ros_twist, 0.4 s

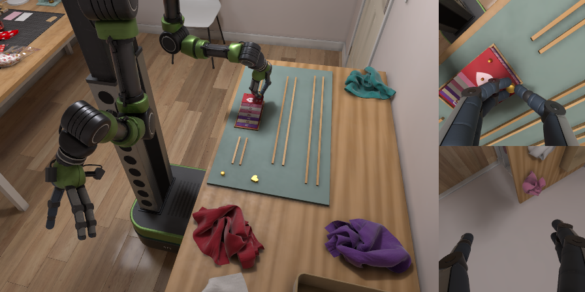R 119 -687 355, 16 -74 -65, 90 -16 41, 126, tips 0 -75 146, 12 74 147, -12 74 147. L 420 204 71, -1 -1 -100, 66 75 -1, 5, tips 0 12 145, 12 -9 145, -12 -10 146. Base. Camera 547 -933 985, -19 64 -74, 97 24 -4

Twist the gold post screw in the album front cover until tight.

right_twist: {linear: {x: 0.000, y: 0.000, z: 0.000}, angular: {x: 0.00, y: 0.00, z: 0.00}}
right_gripper: {position: 0.126}
right_thumb: {thumb_x: 0.000, thumb_y: 0.000, thumb_z: 0.000}
right_index: {index_x: 0.000, index_y: 0.000, index_z: 0.000}
right_middle: {middle_x: 0.000, middle_y: 0.000, middle_z: 0.000}
left_twist: {linear: {x: 0.005, y: -0.003, z: 0.005}, angular: {x: 0.00, y: -0.01, z: -1.28}}
left_gripper: {position: 0.000}
left_thumb: {thumb_x: 0.000, thumb_y: 0.019, thumb_z: 0.010}
left_index: {index_x: 0.000, index_y: -0.008, index_z: 0.004}
left_middle: {middle_x: 0.000, middle_y: -0.015, middle_z: 0.006}
cmd_vel: {linear: {x: 0.000, y: 0.000}, angular: {z: 0.000}}
